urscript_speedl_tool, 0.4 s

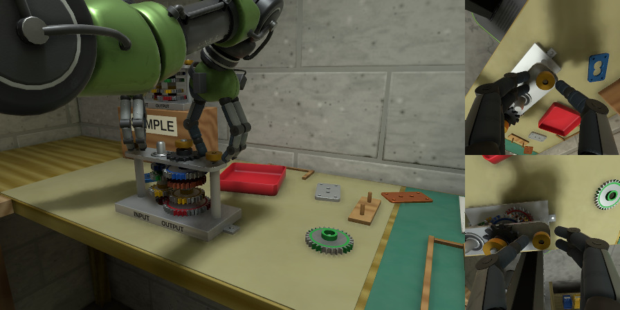R -31 140 553, 1 100 0, 84 -1 -54, 41, tips 0 -30 146, 12 27 147, -12 28 146. L -194 140 653, 0 100 0, -10 0 100, 40, tips 0 29 146, 12 -28 146, -12 -28 146. Base. Camera 286, 0 26 97, 100 2 0

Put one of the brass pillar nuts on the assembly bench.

speedl(in_tool([-0.003, -0.004, 0.002, 0.00, 0.00, 0.00]), a=5) # right
rq_move(175) # right
set_thumb([0.000, 0.000, 0.000]) # right
set_index([0.000, 0.000, 0.000]) # right
set_middle([0.000, 0.000, 0.000]) # right
speedl(in_tool([0.004, 0.005, 0.001, 0.00, 0.00, 0.00]), a=5) # left
rq_move(175) # left
set_thumb([0.000, 0.000, 0.000]) # left
set_index([0.000, 0.000, 0.000]) # left
set_middle([0.000, 0.000, 0.000]) # left
set_base([0.000, -0.001, -0.001])
